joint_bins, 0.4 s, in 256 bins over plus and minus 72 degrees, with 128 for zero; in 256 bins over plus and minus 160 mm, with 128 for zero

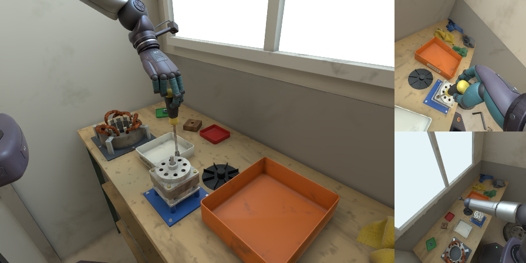R joints -4 25 -13 100 -38 56 104, 508 -159 1124, 0 1 -100, 1 -100 -1, 23, tips 15 28 124, 24 67 125, 7 66 125, -10 41 57, -22 41 51. Torso joints 797. Base. Camera 221 -652 1360, 51 69 -51, 78 -62 -5

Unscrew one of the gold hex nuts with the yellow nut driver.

156 118 144 141 141 85 54 23 129 128 128 128 128 128 128 128 128 128 128 128 128 128 128 128 128 128 128
